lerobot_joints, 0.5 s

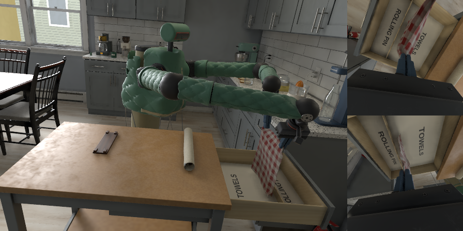R joints 104 40 -106 64 -55 93 -102, 941 -347 1023, -22 33 -92, -83 -56 0, 3. L joints 98 14 -90 87 92 -75 33, 830 -182 1024, 17 -25 -95, -66 -75 8, 2. Torso joints 588. Base. Camera 1039 -1342 1473, -52 77 -37, 81 58 8
{"right_j1.pos": 104.0, "right_j2.pos": 40.5, "right_j3.pos": -106.2, "right_j4.pos": 64.2, "right_j5.pos": -55.0, "right_j6.pos": 92.6, "right_j7.pos": -102.2, "right_grip.pos": 2, "left_j1.pos": 97.9, "left_j2.pos": 14.1, "left_j3.pos": -90.3, "left_j4.pos": 87.1, "left_j5.pos": 91.6, "left_j6.pos": -75.1, "left_j7.pos": 32.8, "left_grip.pos": 2, "t1.pos": 587.9, "forward.pos": 0.0, "left.pos": 0.0, "turn_left.pos": 0.0}

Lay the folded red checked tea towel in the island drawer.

{"right_j1.pos": 103.4, "right_j2.pos": 49.9, "right_j3.pos": -108.6, "right_j4.pos": 76.6, "right_j5.pos": -57.3, "right_j6.pos": 87.4, "right_j7.pos": -101.3, "right_grip.pos": 0, "left_j1.pos": 95.4, "left_j2.pos": 11.6, "left_j3.pos": -92.8, "left_j4.pos": 93.6, "left_j5.pos": 86.8, "left_j6.pos": -72.4, "left_j7.pos": 42.5, "left_grip.pos": 0, "t1.pos": 590.0, "forward.pos": 0.0, "left.pos": 0.0, "turn_left.pos": 0.1}
